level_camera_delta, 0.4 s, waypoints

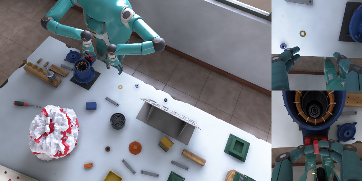R -304 1359 994, -6 100 3, -89 -7 44, 7, tips 0 -13 128, 12 11 130, -12 11 130. L -113 1377 892, -1 100 1, -88 -1 47, 91, tips 0 55 145, 12 -54 146, -12 -54 147. Base. Camera 1529, 3 89 46, 100 -4 0

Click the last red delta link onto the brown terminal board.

R500500500501500499493t500504498i500495497m500496498 L500501499499500500501t500500500i500500500m500500500 B500500500
